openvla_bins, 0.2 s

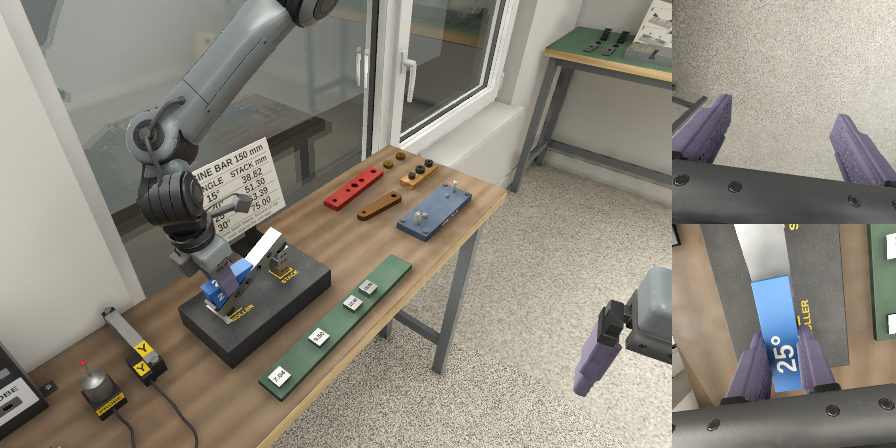R -196 100 749, 15 65 74, 76 41 -51, 27. L 269 151 367, 1 78 63, 89 29 -37, 94. Base. Camera 667, -1 -78 -63

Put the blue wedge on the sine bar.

128 128 128 128 128 128 119 128 128 128 128 128 128 255 128 128 128
